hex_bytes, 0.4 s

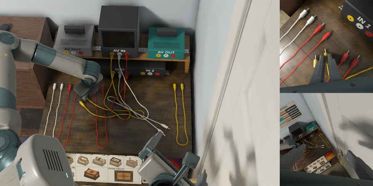R 81 850 390, 22 69 69, 73 36 -58, 128. L -264 1511 998, -20 96 18, 67 0 74, 11. Base. Camera 1527, -1 83 56, 100 1 0

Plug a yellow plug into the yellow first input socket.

8008008008008008000008007FE65F7D27FE8C5FFA800800800
